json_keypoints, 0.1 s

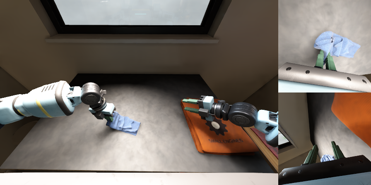R 491 -261 927, 60 60 -53, -36 -38 -85, 45. L 437 164 864, -2 -15 -99, -19 -97 15, 8. Base. Head 0 46. Camera 181 0 1343, 70 0 -72, 0 -100 0
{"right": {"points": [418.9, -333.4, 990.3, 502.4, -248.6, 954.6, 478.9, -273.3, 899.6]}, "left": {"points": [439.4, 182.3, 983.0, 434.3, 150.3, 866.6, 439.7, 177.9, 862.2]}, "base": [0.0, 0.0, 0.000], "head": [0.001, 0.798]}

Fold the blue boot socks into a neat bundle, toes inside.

{"right": {"points": [418.9, -333.2, 990.4, 502.5, -248.5, 954.5, 478.9, -273.2, 899.6]}, "left": {"points": [437.4, 174.4, 987.9, 432.7, 144.3, 871.2, 437.3, 168.1, 867.4]}, "base": [-0.1, 0.0, 0.000], "head": [0.000, 0.798]}
